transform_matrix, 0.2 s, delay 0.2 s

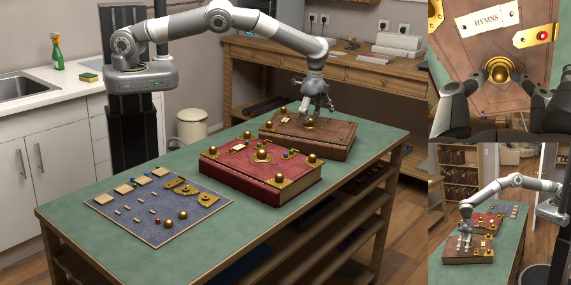R 365 674 965, 0 0 -100, -52 86 -1, 44, tips 0 -35 176, 30 124 157, 0 32 178, -30 122 159. Base. Camera 1832 -203 1616, -87 27 -42, 30 95 0
matrix: -0.856 -0.516 0.003 0.365 -0.516 0.856 -0.004 0.674 -0.001 -0.005 -1.000 0.965; gripper: 0.044; thumb: 0.000 -0.035 0.176; index: 0.030 0.124 0.157; middle: 0.000 0.032 0.178; ring: -0.030 0.122 0.159
base: 0.000 0.000 0.000

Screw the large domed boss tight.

matrix: -0.859 -0.512 0.004 0.365 -0.512 0.859 -0.004 0.674 -0.001 -0.006 -1.000 0.964; gripper: 0.032; thumb: 0.000 -0.029 0.176; middle: 0.000 0.026 0.178; ring: -0.030 0.124 0.157
